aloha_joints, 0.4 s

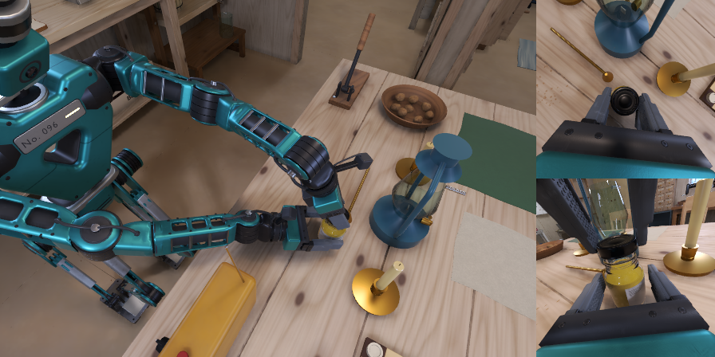R joints 72 -16 -88 28 -29 -12 -73, 710 179 804, 83 54 -15, 55 -84 0, 75. L joints 90 3 -61 28 -138 86 51, 712 180 874, 40 25 -88, 51 -86 0, 49. Torso joints 24. Camera 728 -219 1445, -28 56 -78, 88 48 3
[1.569, 0.044, -1.071, 0.484, -2.412, 1.494, 0.897, 0.52, 1.254, -0.279, -1.539, 0.484, -0.509, -0.210, -1.274, 0.80, 0.024]

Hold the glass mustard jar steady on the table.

[1.569, 0.045, -1.071, 0.486, -2.412, 1.494, 0.897, 0.42, 1.257, -0.269, -1.549, 0.505, -0.487, -0.221, -1.285, 0.24, 0.024]
